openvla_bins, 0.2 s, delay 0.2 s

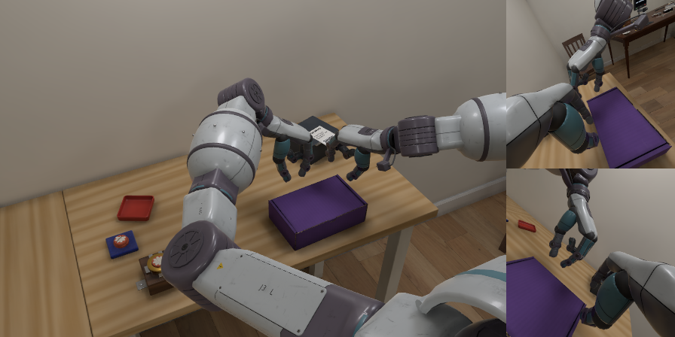R 231 -8 1253, -18 59 79, -64 -68 36, 31, tips 21 23 153, 21 94 155, 9 54 93. L 105 10 1225, 9 86 50, -89 29 -34, 10, tips 21 -37 153, 23 -79 155, 9 -55 93. Base. Camera 1716, -3 -77 -64

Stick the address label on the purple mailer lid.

139 105 152 152 114 145 67 128 128 128 128 128 128 128 128 128 128 128 128 128 128 128 11 128 127 129 128 130 128 127 128 128 128 128 128
